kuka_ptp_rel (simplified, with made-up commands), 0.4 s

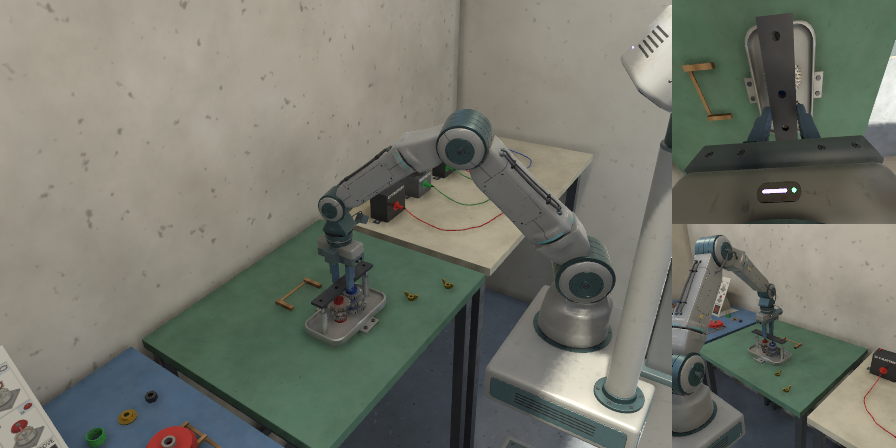R joints -25 36 -11 94 8 51 -78, 583 161 120, 0 0 -100, -100 2 0, 35. Torso joints 559. Base. Camera -165 1069 970, 55 -66 -50, -79 -60 -7

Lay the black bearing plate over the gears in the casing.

PTP_REL {A1 0.22, A2 0.81, A3 0.26, A4 0.54, A5 0.11, A6 -1.36, A7 -0.14}
GRIP(0.1)
